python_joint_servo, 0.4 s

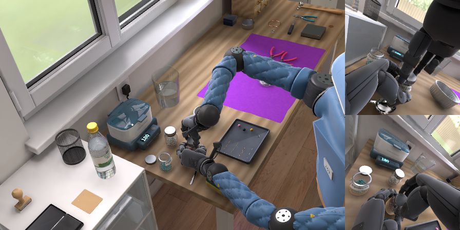R joints 113 53 -99 114 66 -111 131, 553 -348 825, 0 0 -100, 26 -97 0, 35, tips 16 20 123, 26 70 124, 6 71 124, -13 40 60. L joints 87 -18 -97 53 60 -10 91, 550 -352 781, -31 -84 -44, -94 35 0, 41, tips 16 -17 123, 26 -74 125, 6 -76 124, -14 -43 56. Torso joints 174. Camera 735 634 1847, -9 -74 -66, -97 21 -10
right.servo_j([1.981, 0.932, -1.734, 1.986, 1.154, -1.943, 2.279])
right.gripper.move(0.035)
right.move_thumb(0.016, 0.020, 0.123)
right.move_index(0.026, 0.070, 0.124)
right.move_middle(0.006, 0.071, 0.124)
right.move_ring(-0.013, 0.040, 0.060)
left.servo_j([1.515, -0.307, -1.690, 0.929, 1.047, -0.169, 1.586])
left.gripper.move(0.041)
left.move_thumb(0.016, -0.017, 0.123)
left.move_index(0.026, -0.074, 0.125)
left.move_middle(0.006, -0.076, 0.124)
left.move_ring(-0.014, -0.043, 0.056)
torso.move(0.174)

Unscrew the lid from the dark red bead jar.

right.servo_j([1.978, 0.929, -1.754, 1.983, 1.147, -1.926, 2.285])
right.gripper.move(0.019)
right.move_thumb(0.024, 0.074, 0.095)
right.move_index(0.024, 0.043, 0.114)
right.move_middle(0.006, 0.044, 0.112)
right.move_ring(-0.013, 0.041, 0.057)
left.servo_j([1.518, -0.309, -1.703, 0.922, 1.067, -0.159, 1.581])
left.gripper.move(0.026)
left.move_thumb(0.024, -0.072, 0.097)
left.move_index(0.024, -0.044, 0.115)
left.move_middle(0.006, -0.045, 0.112)
left.move_ring(-0.013, -0.043, 0.056)
torso.move(0.175)
